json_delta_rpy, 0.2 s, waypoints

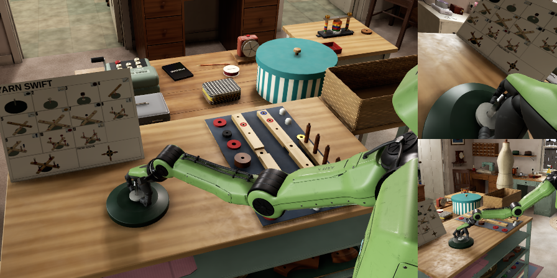R 732 -265 24, 10 14 -98, 89 -45 3, 25, tips 17 20 106, 16 75 108, 6 45 63, -10 43 56. Base. Camera 173 507 947, 32 -73 -60, -92 -40 1

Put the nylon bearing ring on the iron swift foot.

{"arm": {"position": {"x": -0.5, "y": -0.3, "z": -1.8}, "rotation": {"roll": 0.1, "pitch": 0.0, "yaw": 0.1}, "grip": 0.32, "thumb": {"thumb_x": -1.6, "thumb_y": -5.0, "thumb_z": 2.1}, "index": {"index_x": -0.5, "index_y": 4.0, "index_z": 0.5}, "middle": {"middle_x": 0.0, "middle_y": -0.5, "middle_z": 1.5}, "ring": {"ring_x": 0.0, "ring_y": -0.5, "ring_z": 1.0}}}
